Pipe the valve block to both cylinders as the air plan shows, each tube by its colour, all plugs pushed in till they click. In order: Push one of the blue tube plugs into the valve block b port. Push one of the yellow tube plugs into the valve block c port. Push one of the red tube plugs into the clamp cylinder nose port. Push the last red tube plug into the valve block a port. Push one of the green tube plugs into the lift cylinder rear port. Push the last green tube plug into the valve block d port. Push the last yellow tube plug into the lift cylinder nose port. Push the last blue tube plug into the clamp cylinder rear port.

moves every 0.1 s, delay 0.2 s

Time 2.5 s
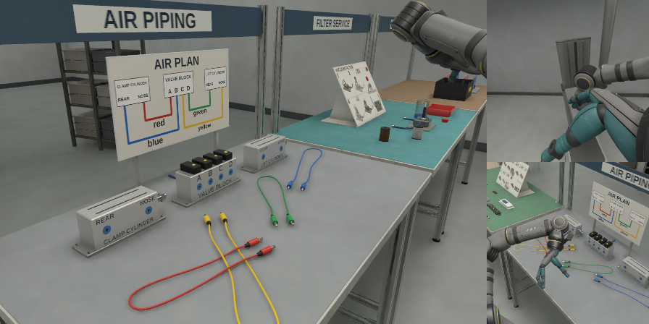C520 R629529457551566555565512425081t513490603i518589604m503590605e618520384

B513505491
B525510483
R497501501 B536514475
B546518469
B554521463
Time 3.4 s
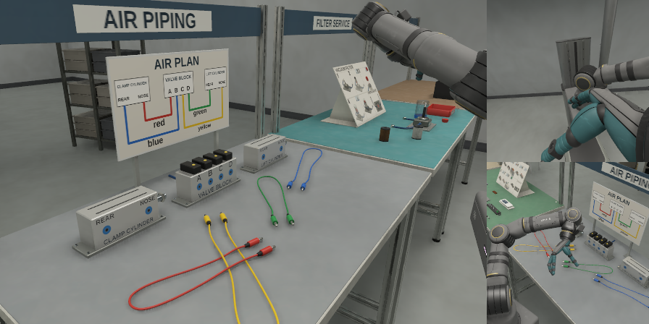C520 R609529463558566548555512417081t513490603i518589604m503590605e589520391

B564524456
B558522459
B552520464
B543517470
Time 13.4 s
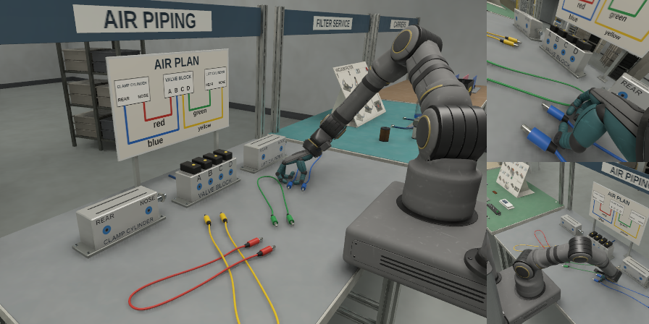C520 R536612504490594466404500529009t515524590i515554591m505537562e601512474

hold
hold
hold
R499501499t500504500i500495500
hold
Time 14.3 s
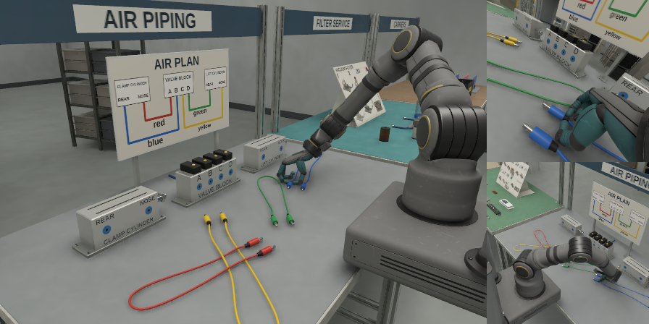C520 R536612504490594467404500529003t515528590i515549592m505537562e601512474

Rt500500499i500499499
Rt500503498i500496497m500500498
Rt501507496i501494495m500500497
Rt501505498i501496498
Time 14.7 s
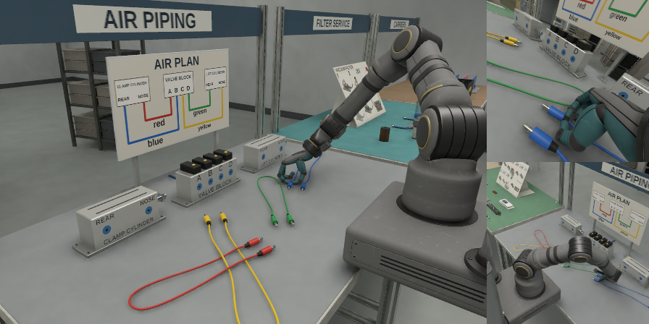C520 R536613504490594467404500529001t515528590i516546592m505537562e601512474

Rt500504499i500497499m500500497
Ri500497500
Rm500500497
hold
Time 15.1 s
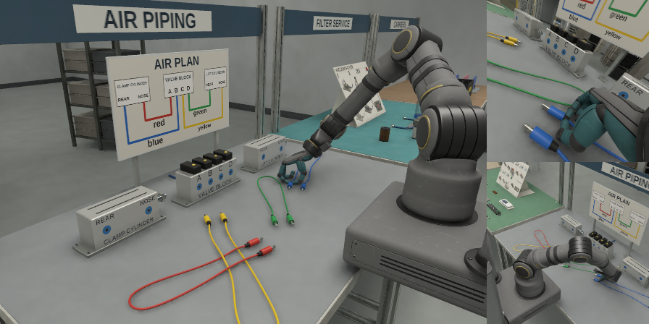C520 R536613504490594467404500529000t515529590i516546591m505537559e601512474

hold
R501498506i501497498m500500498
R503495511
R504485513
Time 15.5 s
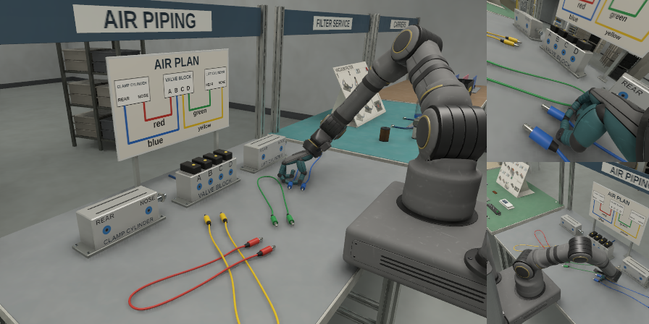C520 R536612504490594467404500529000t515529590i516546592m505537556e601512474

R503476512500503499500m500501498
R501469507500509499500
R498467501499517498500
R493467494498526497500
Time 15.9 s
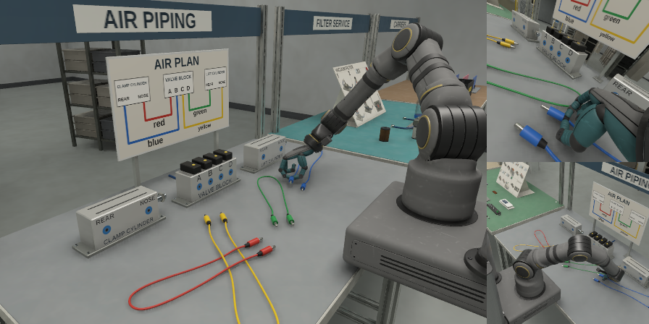C520 R537608507490594467405500530000t515529590i516546591m505537554e600510474

R487468487498532497500
R481473481498535497500i500496498
R476478476497537497500t501505498i500495497
R474486473497537497500t502506498i501494497
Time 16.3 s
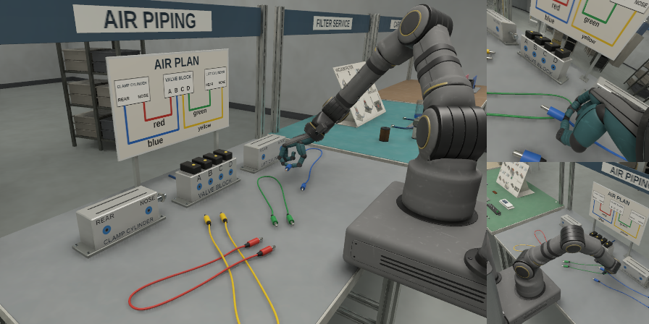C520 R535598506484594469415503553000t515529590i516546591m505538553e600501466

R472491471497537497500t501507497i501493496
R471495470497537497500t501508497
R470497470496538497500t501509496i502491495
R470499470496538497500
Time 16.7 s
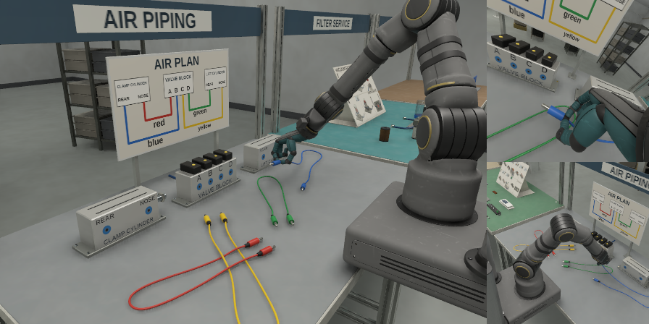C520 R526594498475593474441507581000t515529590i516545591m505538553e597493456

R470500470496538497500
R470502469496537498500
R470503469496537498500
R469504469496537498500
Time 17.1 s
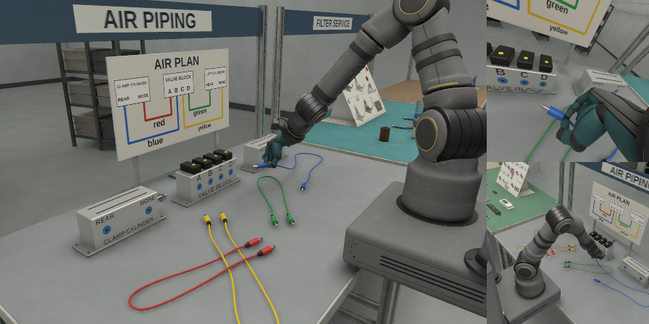C520 R517593490469593481477512597000t515530590i516545591m505538553e589490451

R468504470496538499500
R468506471495538499500
R468509472495537499500
R469513475495537499500
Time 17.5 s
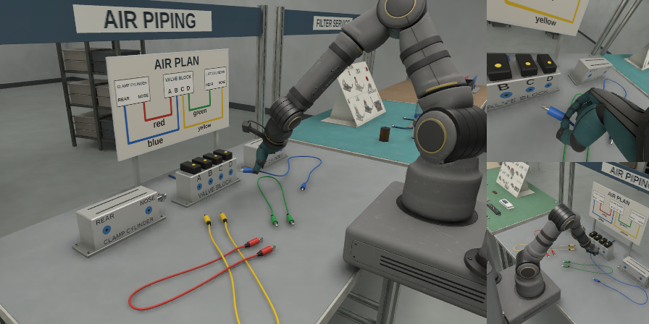C520 R507595481464593490515517597000t515530590i516545591m505538553e580493451

R471518479496535500500
R473520486497530500500
R476520493498523500500
R479515501499515500500
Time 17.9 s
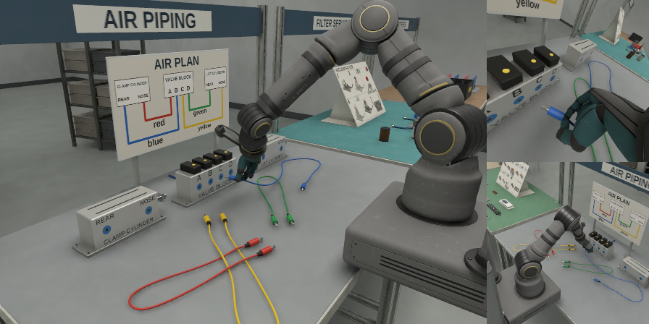C520 R498598474462593499550521584000t515530590i516545591m505538553e568501453

R482509506
R488504507
R493501505t501506498i501494497m500500499
Rt501504499i501496498
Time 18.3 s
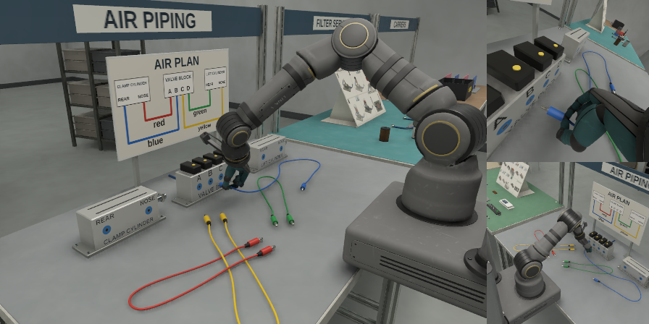C520 R491603474463593504563522574000t515530590i516545591m505538553e559509454

hold
Rm500500501
hold
hold
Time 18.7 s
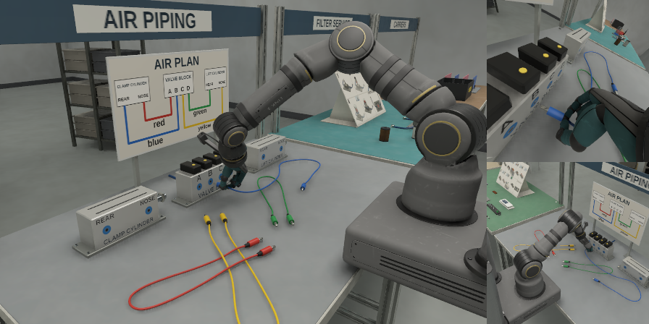C520 R490603475462593504563522574000t515529591i516545592m505538552e558511455

hold
R500499501
R500498501
hold
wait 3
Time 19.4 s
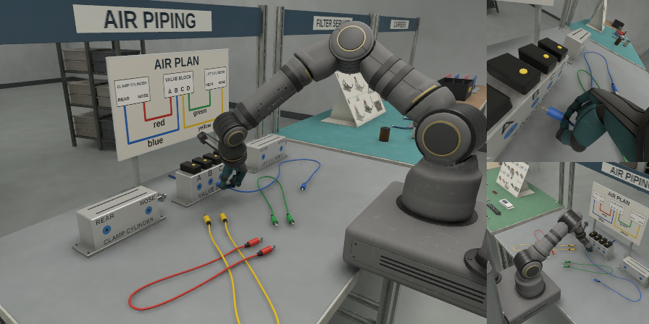C520 R490603475462593504563522574000t515529591i516545592m505538553e558510455

R497500501500504501500
R495500502500508501500
R493500502500508501500
R494500502
R495499503
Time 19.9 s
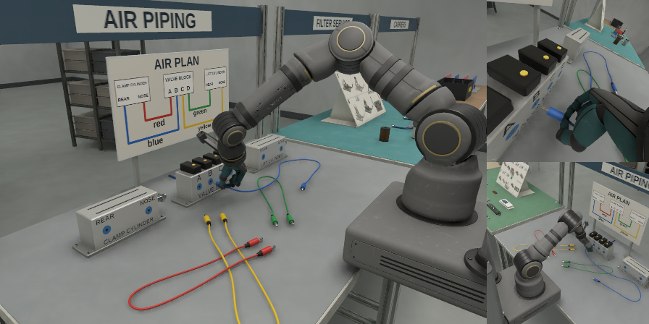C520 R489603475462592505565523572000t515529591i516545592m505538553e557511454

R496499504
R495499505
R494500505
hold
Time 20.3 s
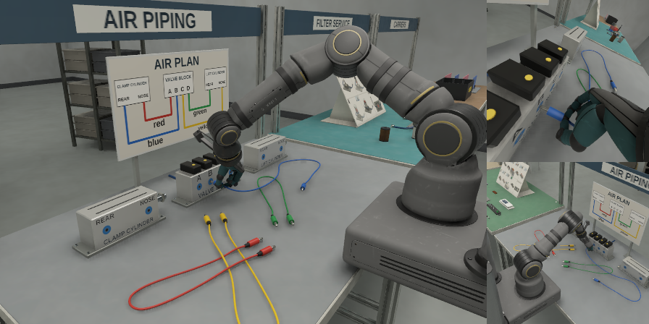C520 R488603476462592507568523569000t515529591i516545592m505538553e556513454

hold
Rt501506497i500494497
Ri501493497
Rt502507496i502492496m500500499
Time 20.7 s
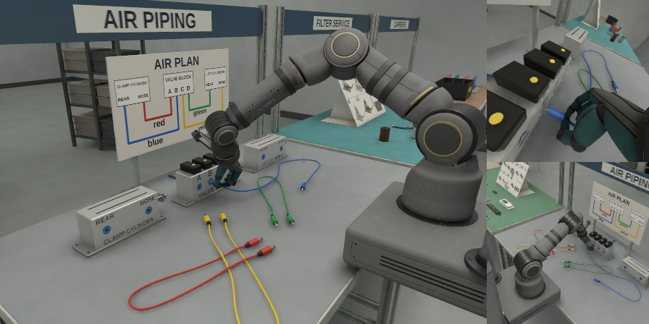C520 R486603477462592507569523569000t514529590i516546592m505538553e555514454

Rt503508496
Rt502510496i501490494
R496499503
R495499504
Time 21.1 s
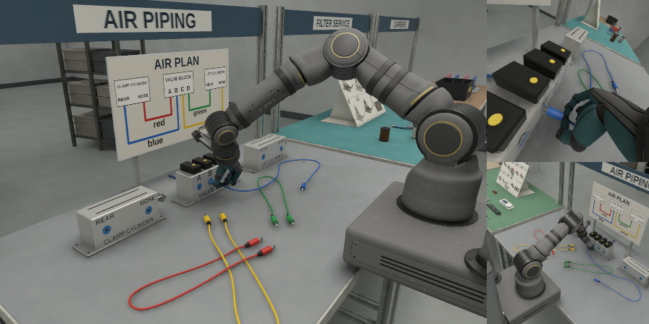C520 R487603477462592507569523569000t515530590i519545592m505538553e555514455

R494500505t501506497i501493496
R493500506t502507497i502492496
R492500507t503508496i502491495
R491500508t503509496i502490494
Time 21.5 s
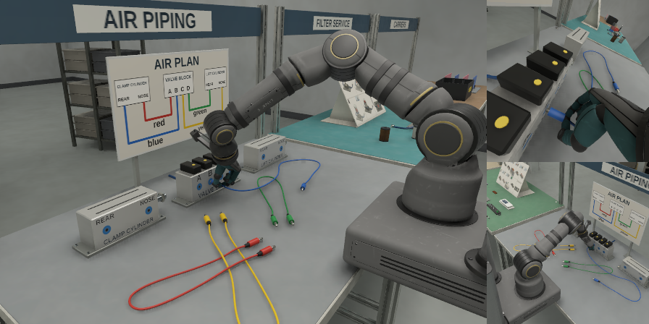C520 R485603478462592507569523569000t513530590i516546592m505538552e555515455

hold
hold
hold
hold
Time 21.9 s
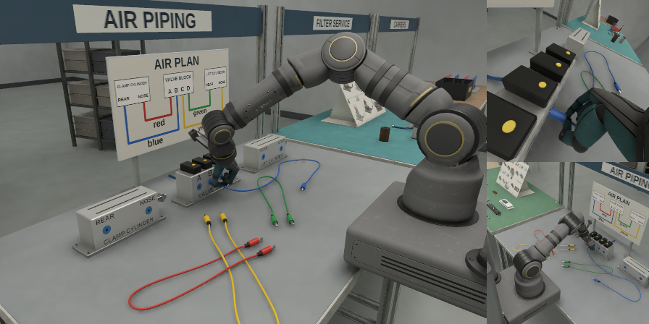C520 R484603479462592507569523569000t511531589i515546592m505538552e554516455

R499499501
R501499499
R503499498
R504499498
R503499498
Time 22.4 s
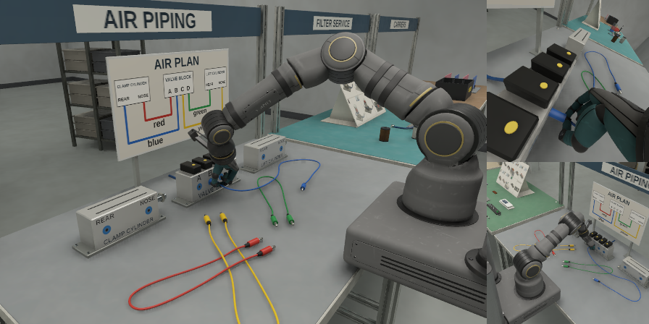C520 R484603479462592507569523569000t512531589i515546592m505538552e554516455

Rt503508497i502491495
Rt502507497i502492495
Rt502508497i502491495
Rt502509496i501490494
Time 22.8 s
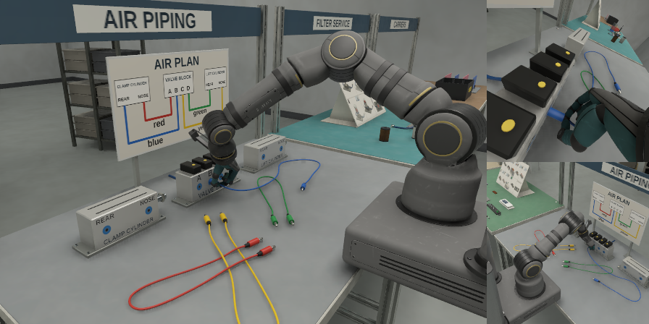C520 R485603478462592507568523569000t514530590i516545592m505538552e554515455

Rt501506497i499493495
Rt501507497i500492495
Rt501504498i500496497m500500502
R501499500t501499500i500503499m500499504
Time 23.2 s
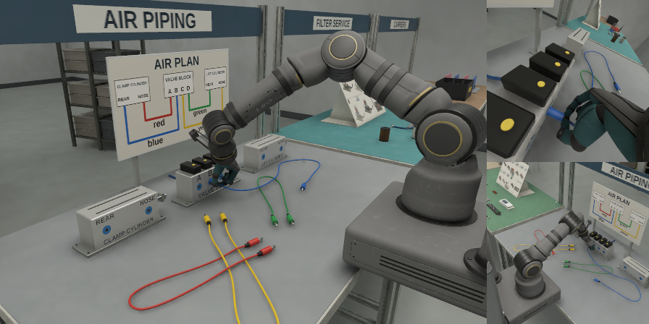C520 R485603478462592507568523569000t514530590i516545592m505538552e554515455

Rt500496500i499508499m500499508
R501497500t500495500i499508499m500499505
R503491499
R507484495t500498500i500502500m500500502
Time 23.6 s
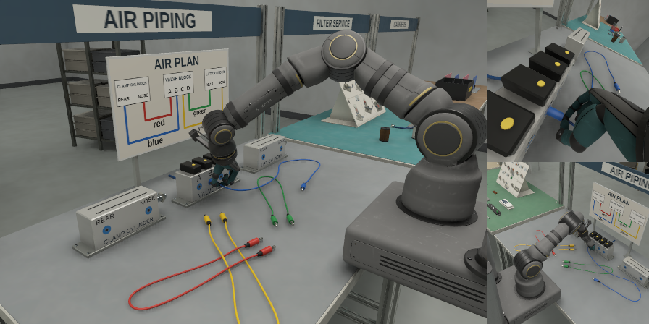C520 R485603478462592507568523569002t515528590i515549592m505537557e554515455

R514478486502503499500m500500503
R519475475504507498500
R519479456507513496500
R516486440509519494500
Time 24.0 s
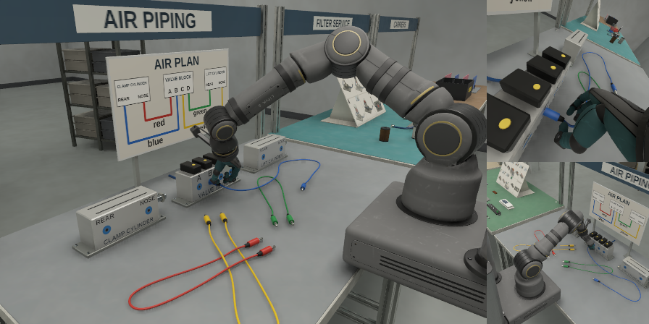C520 R486599477462592507569523569008t514525590i515554591m505536561e556512454

R508500430509523491500
R502512430509524490500
R499522443507521490500
R498527459505517491500
